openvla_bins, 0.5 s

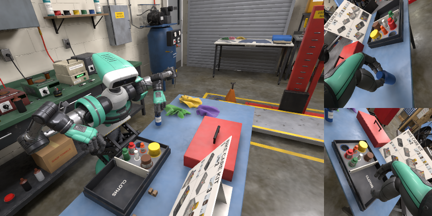R -275 167 683, 6 87 49, 99 -10 6, 34, tips 15 22 125, 24 72 126, 7 71 125, -10 40 66, -21 39 60. L -28 30 1081, 5 87 49, -9 -49 87, 18, tips 15 -29 124, 24 -63 125, 6 -63 126, -10 -41 57, -22 -41 52. Base. Camera 663, -5 -87 -49

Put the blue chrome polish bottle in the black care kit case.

128 128 128 128 128 128 91 128 128 128 128 128 128 128 128 128 128 128 128 128 128 128 121 92 97 128 126 127 9 129 124 126 127 130 127 127 129 127 128 127 127 128 128 128 128 128 128
